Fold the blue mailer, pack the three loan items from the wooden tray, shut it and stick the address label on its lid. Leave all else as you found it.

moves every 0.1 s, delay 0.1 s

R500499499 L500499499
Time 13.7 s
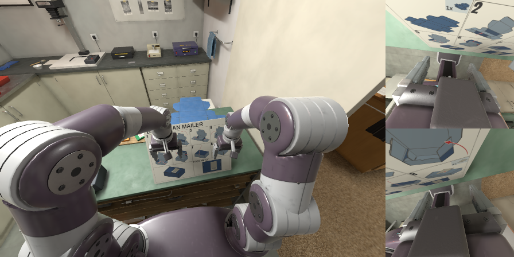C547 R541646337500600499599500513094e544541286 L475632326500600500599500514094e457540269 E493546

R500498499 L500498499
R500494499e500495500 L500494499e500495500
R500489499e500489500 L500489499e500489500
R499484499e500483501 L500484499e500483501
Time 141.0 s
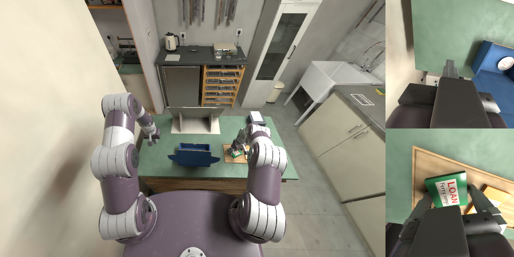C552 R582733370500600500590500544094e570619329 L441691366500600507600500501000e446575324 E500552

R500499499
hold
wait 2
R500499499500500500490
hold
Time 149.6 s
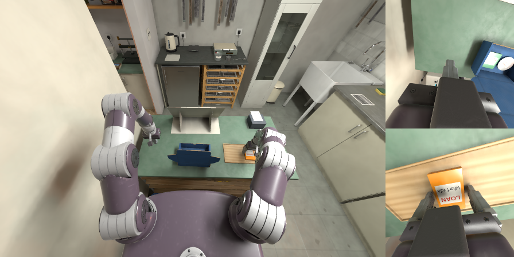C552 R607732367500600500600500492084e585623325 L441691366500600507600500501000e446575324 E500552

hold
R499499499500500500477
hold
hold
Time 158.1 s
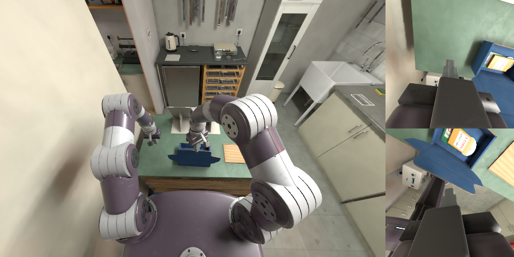C552 R507659334499599487580508559000e531555295 L441691366500600507600500501000e446575324 E500552

R501511498
R501513501499500500500
R501511505
R501510509
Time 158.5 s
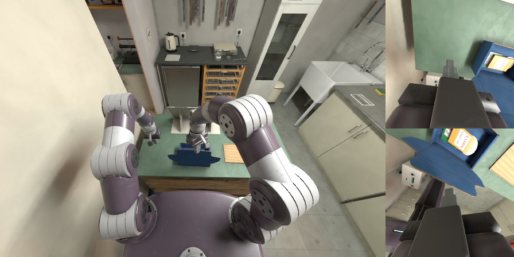C552 R507663334500599485580509559000e530557298 L441691366500600507600500501000e446575325 E500552

R501509511
R502508514
R502511516501500500500
R502514520502500500500
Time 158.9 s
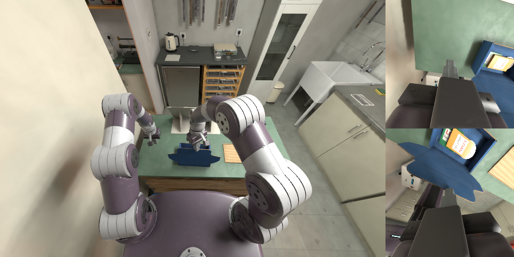C552 R507666339499599485580509559000e529561303 L441691366500600507600500501000e446576325 E500552

R503518522503500500500
R503522522504500499500
R503522521506500499500
R502519519507500500500
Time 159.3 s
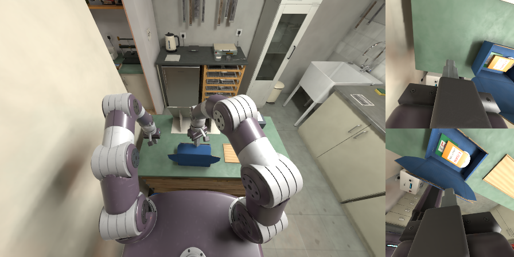C552 R508670349500599489580507560000e529566308 L441692366500600507600500501000e446576325 E500552

R502519515507500500500 L502497495501501499500
R502522509506500500500 L508498484502506493500
R501525504505500499500 L514498473502511487500
R501525495e497516503 L517498468503514485500e492496494
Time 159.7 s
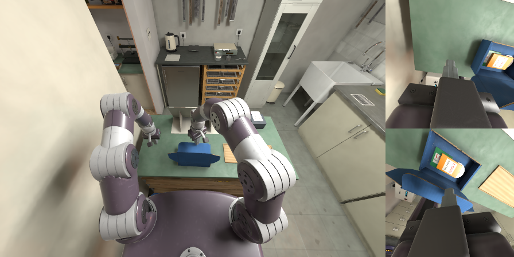C552 R508678356500600498580502560000e527571311 L443691364504600508600496497000e445574323 E500552

R500519490e498510501 L518498467503515485500e487495489
R501498499e501501499 L518498466503515484500e492499494
R503474511 L519500468503514484500
R509460512 L523510475503510488500
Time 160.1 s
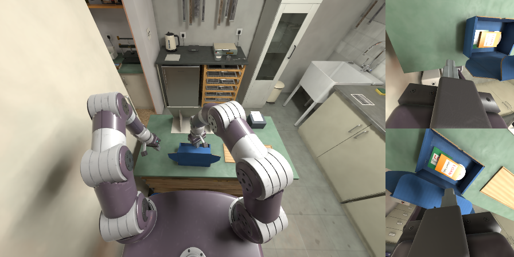C552 R508684355500600500580500560000e527574312 L449690350526596508594477477000e441571319 E500552

R517460504 L526519481501506493500
R532472499 L520515488500503497500
R545486497
R551494496
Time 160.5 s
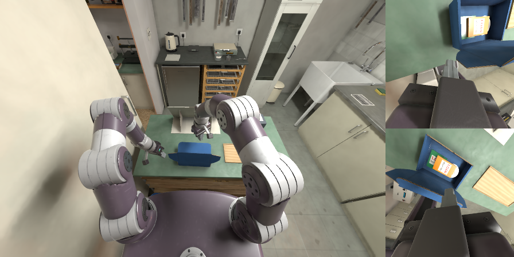C552 R515669358500600500580500560000e533566308 L458696343537592507588467467000e441576319 E500552

R551495496
R550495495
R549497493500501500500
R539505486500506506500
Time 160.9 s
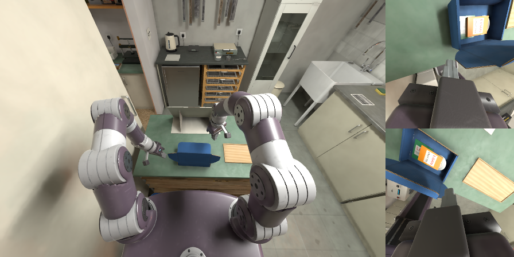C552 R535667357499600500580500560000e543562306 L458696342538592507588467467000e440576319 E500552

R528514478501512511500
R521519473501515514500
R519519473501515515500
R518519474501515515500
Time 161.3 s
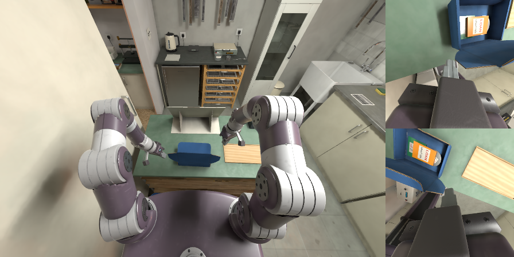C552 R548672350486599502587511548000e553561304 L458696342538592507588467467000e440576319 E500552

R516521475501515515500
R510526478501512512500
R504531481501509509500
R496535486501505505500
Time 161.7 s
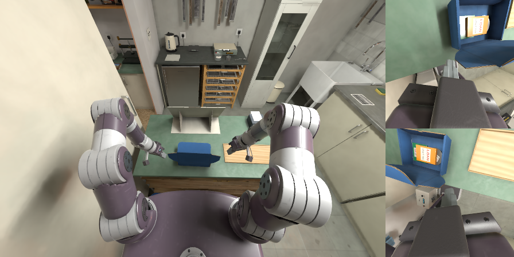C552 R554682340467594508591530530000e563567302 L458696343538592507588467467000e440576319 E500552

R490534491
R490525495
R494513497
hold
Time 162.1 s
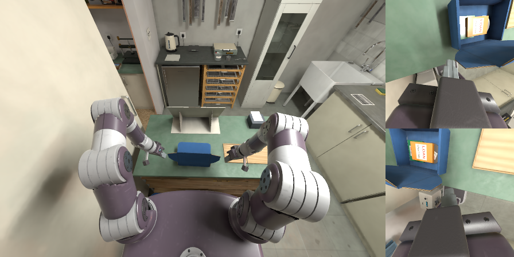C552 R552695336463592510591534526000e565578304 L458696342538592507588467467000e440576319 E500552

R500500498500500500500
hold
hold
hold
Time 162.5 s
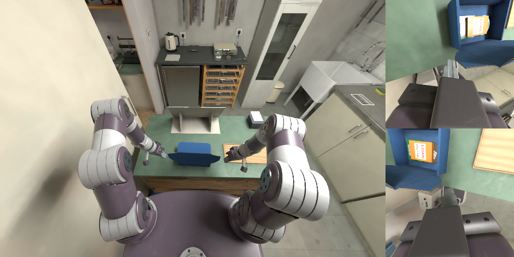C552 R551696336463592510591534526000e565579305 L458696343538592507588467467000e440576319 E500552

hold
R499499500 L501500499
L501499500
R499500499 L501499500
hold
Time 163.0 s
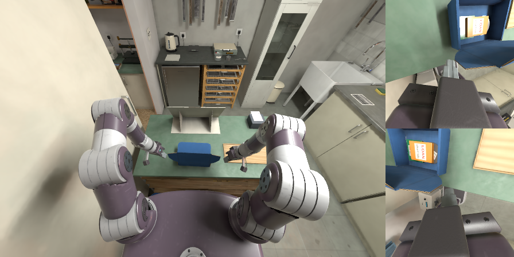C552 R551696336463592510591534526000e565578305 L458696343538592507588467467000e440576319 E500552

hold
R500499499
R496499501 L502499500
R489499505 L507499502500501500500
R487499506 L509499504
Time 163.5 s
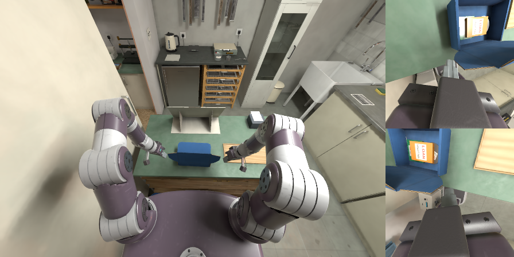C552 R550697336463592510591533526000e564579305 L459696343538592507588467467000e441576320 E500552

R491499505 L507499504500501500500
R495498504500499500500 L505499503
R497498505 L504498504
R497497507501501500500 L504498507501500499500
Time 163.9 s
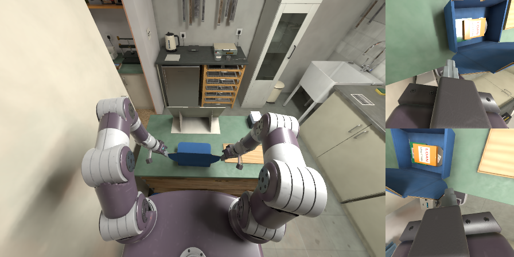C552 R546696339463593509591533527000e562579306 L462696345538593506588467466000e443576320 E500552

R497497510503502501500 L504497510503499499500
R496496514505503501500 L506497513505496499500
R494496517507505500500 L509496516507494499500
R489496519509507500500 L513496517509493499500
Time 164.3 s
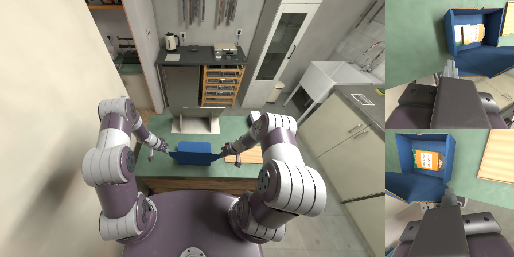C552 R545696344464592515591532525000e561579306 L464695350538592512589468467000e444577321 E500552

R484496518510508500500 L517495517510492499500
R481495515510509499500 L520495513510491500500
R479495511510510498500 L522495508510490501500
R477496507509511498500 L522497504508489502500
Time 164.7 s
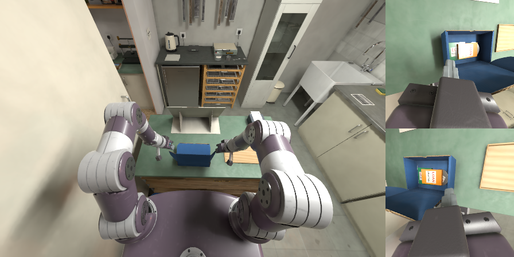C552 R539695351469590531595527517000e555581302 L471694357535589528592472474000e450577317 E500552

R476497503507511498500 L523498500507489502500
R481501499504508499500e486503493 L518502496504491501500
R490507495501504500500 L510506495
R497509496e498505505 L503508496
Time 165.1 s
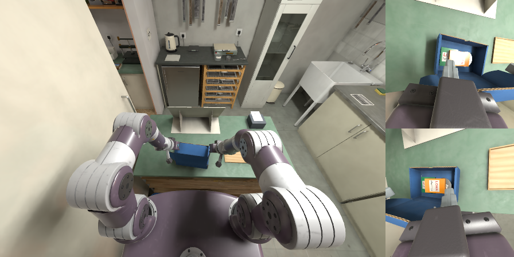C552 R531695353476588541597523507000e548583295 L479694358528588539596476484000e459580309 E500552

R499509496e499504505 L500509496499500501500
R499506496499500500500e499503504 L500508495
hold
R500500498500500500500
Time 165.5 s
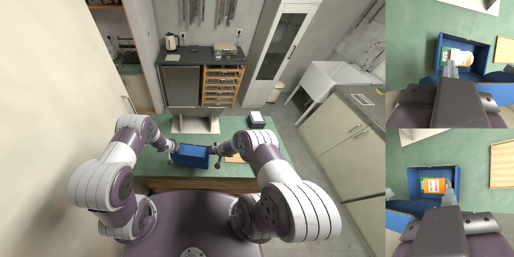C552 R531697351476588540597523506000e547584297 L479696356528588538596476485000e460581308 E500552

R500500499
hold
hold
hold
R501498494499501501500 L488490505499498499500e492494498
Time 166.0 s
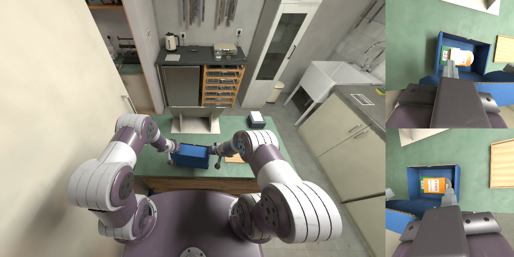C552 R531697351476588541597523506000e547584296 L479696356528588537596476485000e460581309 E500552

R501497488498503501500 L477477509495497498500
R501496486498504501500 L474470508489494496500
R501497486498503501500e500497495 L476473500484492495540e482468523
R505496489498501501500 L481476494481488494540
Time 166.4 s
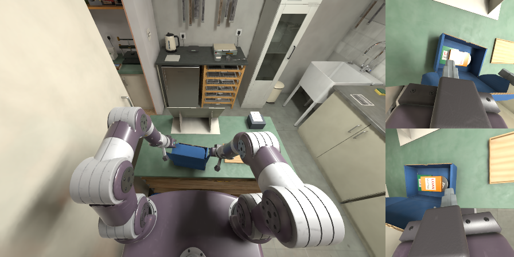C552 R531698347477589539597525502000e547584294 L472690358529590531596472491000e454575313 E500552

R509496491498498501500 L485482490481484495540
R512497493497496501500 L491489488482478496514
R512498494497495501500e511490521 L495494488482473498500e498495502
R508498496 L498496487483470498500
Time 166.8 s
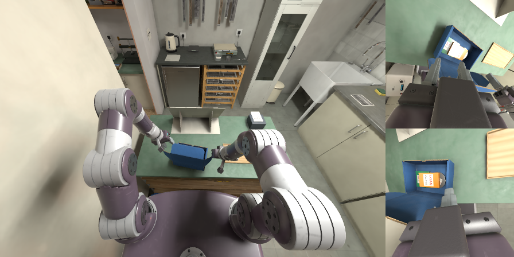C552 R535697344474590536596526503000e550581295 L466682356531594515592466521045e450565317 E500552

R503499498 L499497487483470498500
R500499499500500500500 L499497486483470498500
R500499499 L498497486483470498500
L498497487484470498500
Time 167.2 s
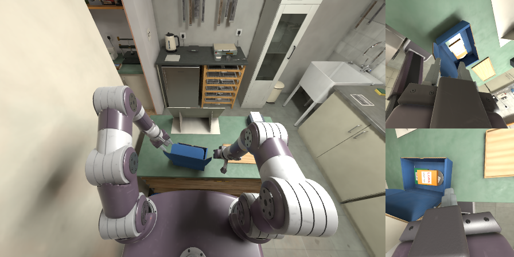C552 R536697343473590534596527505000e551579299 L465681351530595505571474565045e450564317 E500552

L499498487484470498500
L499498487484471498500
L499498488486474498500
L500498492490483499500
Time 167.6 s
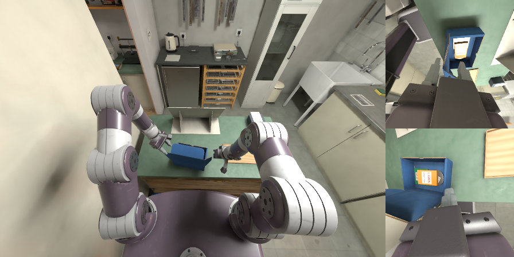C552 R536697343473590534596527505000e552579299 L465681346532595497536491593045e449563318 E500552

L500499496495492500500
L500499498499498500500
hold
hold
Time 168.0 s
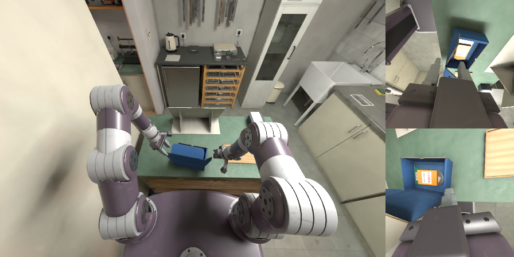C552 R537697343473590534596527505000e552579299 L465680344533594493520500598045e448563318 E500552

hold
R499499486498501501500 L490503502500510500496
R498498475497501501500 L481507505500519500500
R498498480498501500500 L481513505500518500500
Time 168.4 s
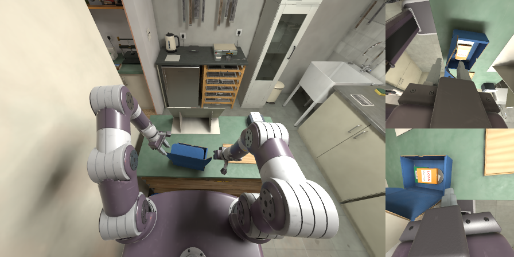C552 R536697339472590532596528504000e551579298 L462681345533594490529500596041e447564319 E500552

L489518504500511500500
R500500497 L496522503500505501500
L499522502501502501482
L501514500
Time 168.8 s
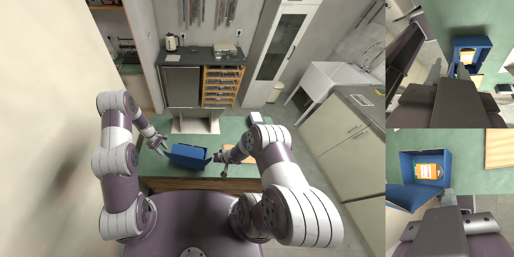C552 R536696336473591532596528503000e552578296 L458689347531594485543500590027e445572324 E500552

L500505499501499500478
hold
L500499498
hold
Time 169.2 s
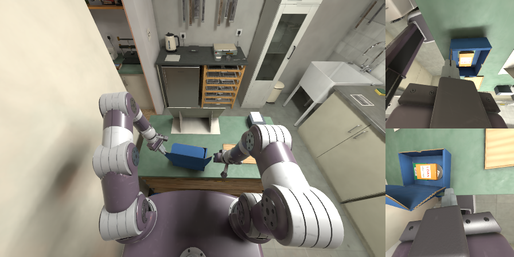C552 R536696336473591532596528503000e551578295 L458692347531594486542499591002e444575326 E500552

R499499500
R493499502501501500500e495500504 Le500500499
R487499505502502500500e491501503 L500499500500502500500
R484500505502503500500e489502501 L502498503500512501500
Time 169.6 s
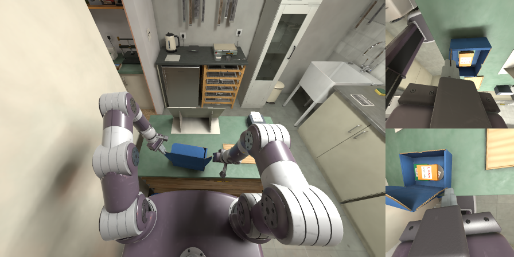C552 R534696337473591532596527503000e550577296 L458692347531594486542499591002e444575325 E500552

R484500505502504500500e488502498 L505498506500523501500
R485500503503506499500e487504493 L508498507500529500500e508506505
R486500502503507499500e487505489 L509498507500530500500e515509509
R487501500503507499500e489506489 L510498506500530500500e517509509
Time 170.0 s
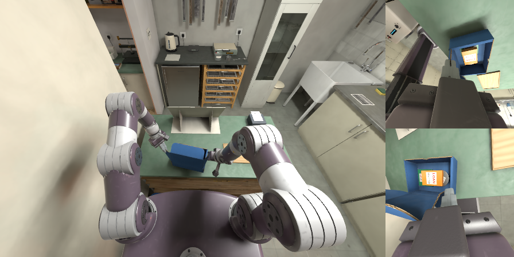C552 R528696339478590537597526496000e545578295 L460690349525594477570499572002e448576327 E500552

R489501499502505500500 L511499505500529500500e518508507
L511499504500529500500
R498499499501501501500 L511498504500527500500
L508499502500518500500
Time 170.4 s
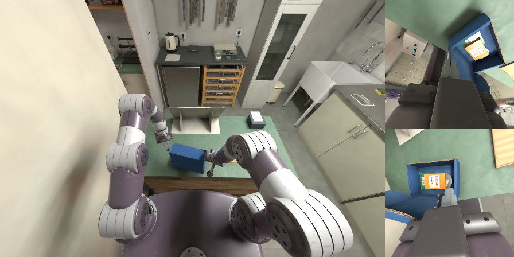C552 R525697339481589540596525491000e542580291 L464691352512594468593500537002e455580330 E500552

R501499499500499501500 L503499500500505500500
R508497498499495501500 L496499497500489499500
R515496498497492502500 L491500495500476499500
R520497496496491502500 L490500493500470500500
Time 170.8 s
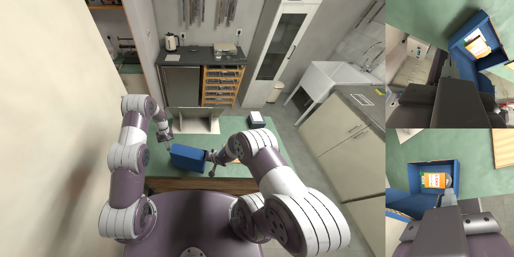C552 R527696339478589539596526495000e543579293 L464691352513594469592499538002e456580330 E500552

R522499494495492501500 L491499494499472500524
R521499493496493502500 L494498495499482500500
R518498492497494503500 L495498500
R511499494 L485499513500498500500
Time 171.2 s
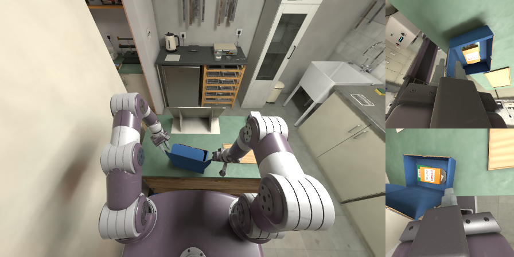C552 R535696337470591530595530504000e551576301 L460691351523594475575499566026e450578328 E500552

L474500525501499500474
R499500499500500500500 L476502518506507498500
L487503504512518496500
L495502495516524495500
